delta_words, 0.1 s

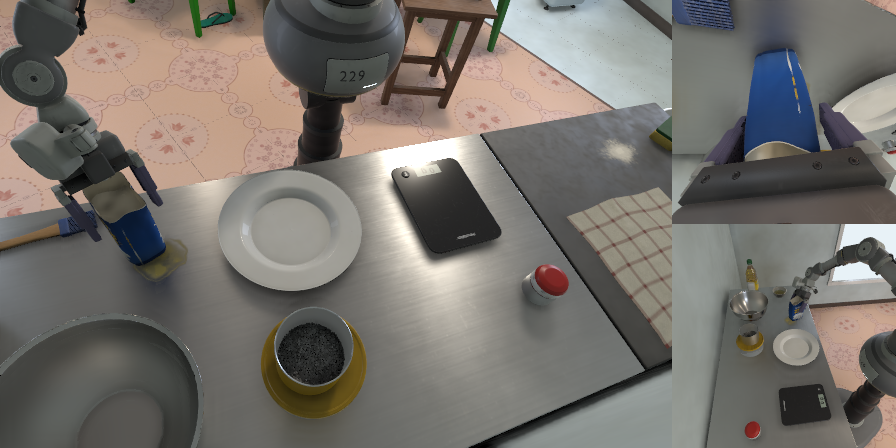R -270 566 361, 33 88 -34, 71 0 70, 94. Camera 664, 10 83 54, 99 -12 0

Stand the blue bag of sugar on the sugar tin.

R up 1 tipaway 0 close 37
